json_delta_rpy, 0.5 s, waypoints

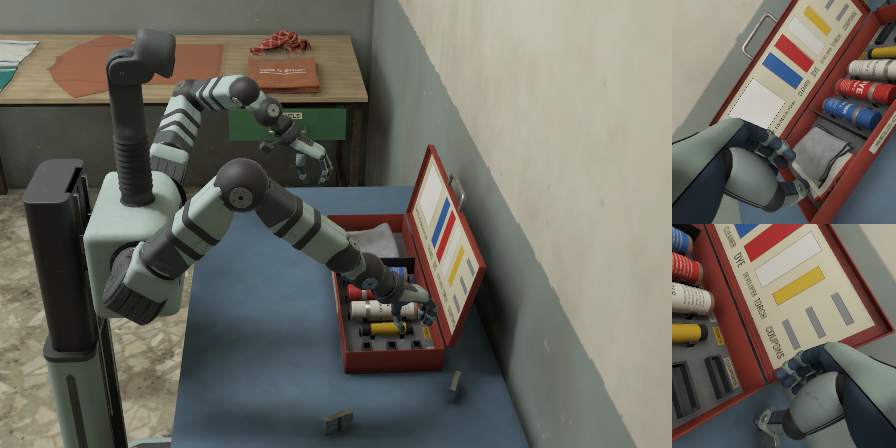R 600 -156 139, 15 -1 -99, 90 42 13, 37, tips 12 15 105, 18 64 105, 4 64 106, -10 65 102. L 426 299 225, 9 -2 -100, -98 17 -9, 23, tips 13 -21 104, 18 -57 105, 3 -57 105, -11 -57 103. Base. Camera 316 -1406 1132, 8 85 -52, 100 -8 3

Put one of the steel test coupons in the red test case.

{"right": {"position": {"x": 36.6, "y": -51.3, "z": -15.2}, "rotation": {"roll": 1.0, "pitch": 5.9, "yaw": -32.0}, "thumb": {"thumb_x": 0.1, "thumb_y": -0.2, "thumb_z": 0.0}, "index": {"index_x": 0.0, "index_y": 0.1, "index_z": 0.0}, "middle": {"middle_x": 0.0, "middle_y": 0.1, "middle_z": 0.0}, "ring": {"ring_x": 0.0, "ring_y": 0.3, "ring_z": 0.0}}, "left": {"position": {"x": 0.0, "y": -0.2, "z": 0.1}, "rotation": {"roll": 0.1, "pitch": 0.0, "yaw": 0.0}, "thumb": {"thumb_x": 0.0, "thumb_y": -0.1, "thumb_z": 0.0}, "index": {"index_x": 0.2, "index_y": -0.8, "index_z": 0.1}, "middle": {"middle_x": 0.0, "middle_y": 0.1, "middle_z": 0.0}, "ring": {"ring_x": 0.0, "ring_y": -0.1, "ring_z": 0.0}}, "base": {"forward": -0.2, "left": 0.0, "turn_left": 0.0}}
